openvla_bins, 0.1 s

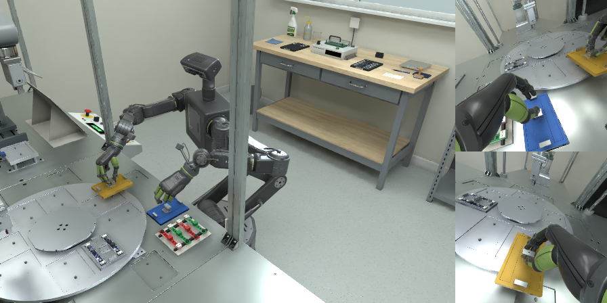R -481 118 1498, 14 97 18, -75 22 -62, 9, tips 14 34 124, 24 57 126, 6 58 126, -10 42 56, -22 41 51. L -249 179 1413, -37 71 60, 67 -25 70, 24, tips 15 -27 124, 23 -67 125, 6 -66 125, -10 -40 66, -22 -39 59. Base. Camera 939, 2 -86 -52

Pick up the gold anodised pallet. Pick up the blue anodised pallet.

125 134 121 129 129 129 0 128 128 128 128 128 128 128 128 128 128 128 128 128 128 128 131 133 132 128 128 128 65 128 128 128 128 128 128 128 128 128 128 128 128 128 128 128 128 128 128
